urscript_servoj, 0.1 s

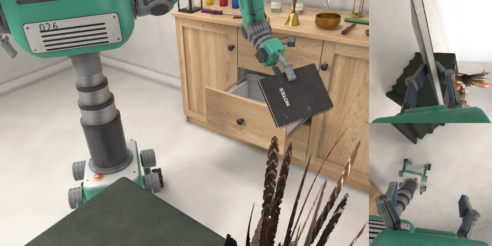R joints 151 35 53 123 -47 -72 65, 354 -191 1035, -1 0 -100, 0 -100 0, 116. L joints 137 26 -51 130 -46 69 -72, 378 624 860, 83 22 -52, 50 13 85, 14. Torso joints 222. Base. Camera 1233 175 1314, -84 12 -53, 19 98 -8
servoj([2.6310, 0.6084, 0.9264, 2.1542, -0.8120, -1.2591, 1.1334]) # right
rq_move(0) # right
servoj([2.3896, 0.4618, -0.8866, 2.2750, -0.8033, 1.2088, -1.2514]) # left
rq_move(223) # left
set_torso([0.222])
set_base([0.000, 0.000, 0.0000])

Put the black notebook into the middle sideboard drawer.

servoj([2.6341, 0.6157, 0.9237, 2.1596, -0.8153, -1.2585, 1.1326]) # right
servoj([2.3936, 0.4590, -0.8882, 2.2838, -0.7998, 1.2170, -1.2578]) # left
rq_move(255) # left
set_base([-0.050, 0.026, 0.0967])
